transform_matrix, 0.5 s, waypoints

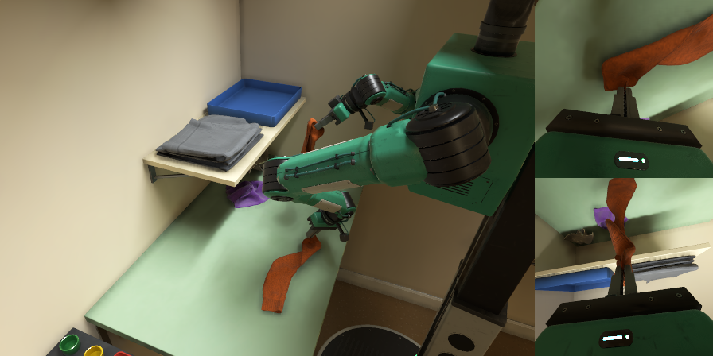R 474 -178 438, 70 12 -71, -17 99 0, 4. L 419 -75 44, 48 3 -87, 55 77 33, 2. Base. Camera 63 836 953, 43 -71 -56, -85 -53 2
right matrix: -0.699 -0.166 0.696 0.474 -0.119 0.986 0.115 -0.178 -0.705 -0.002 -0.709 0.438; gripper: 0.004
left matrix: -0.684 0.546 0.484 0.419 0.636 0.772 0.029 -0.075 -0.358 0.327 -0.875 0.044; gripper: 0.002
base: 0.000 0.000 0.000

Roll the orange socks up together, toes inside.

right matrix: -0.699 -0.165 0.696 0.474 -0.120 0.986 0.114 -0.177 -0.705 -0.004 -0.709 0.438; gripper: 0.005
left matrix: -0.870 0.348 0.351 0.428 0.404 0.910 0.099 -0.062 -0.284 0.228 -0.931 0.077; gripper: 0.004
